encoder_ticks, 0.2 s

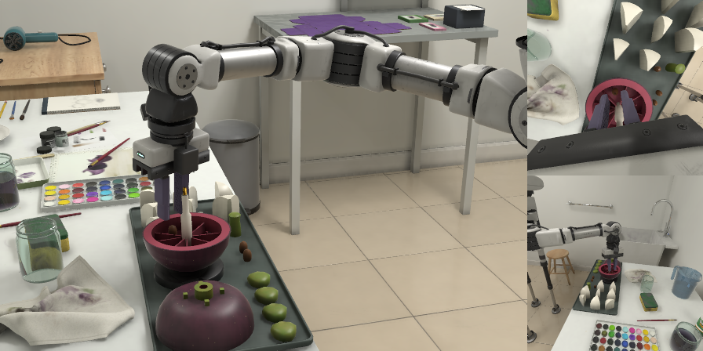R joints 43 96 -85 87 90 -96 91, 817 -6 104, 6 -7 -100, -73 -68 1, 22. Torso joints 521. Camera 694 1032 568, -2 -93 -37, -100 2 -1
2537,3135,1083,3043,3072,957,3087,22,521

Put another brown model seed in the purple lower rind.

2534,3166,1124,3032,3101,914,3082,22,524
